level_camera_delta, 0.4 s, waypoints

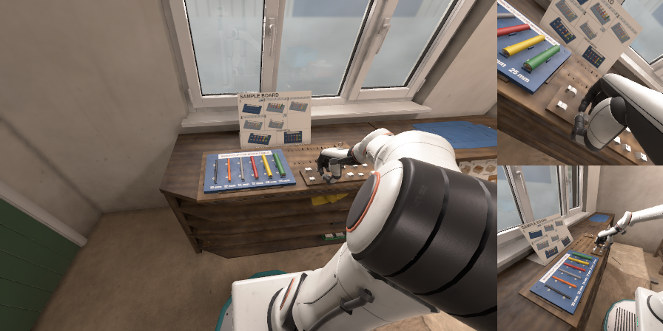R 333 532 510, 0 100 -1, -13 1 99, 1, tips 25 50 153, 26 82 156, 9 62 100, -14 57 90, -30 56 80. Base. Head -7 42. Camera 578, 0 67 74, 100 0 0

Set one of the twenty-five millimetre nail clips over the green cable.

R500496500500500500499t501505498i501496498m500500493r500501493l500502495 B500500500 E500500
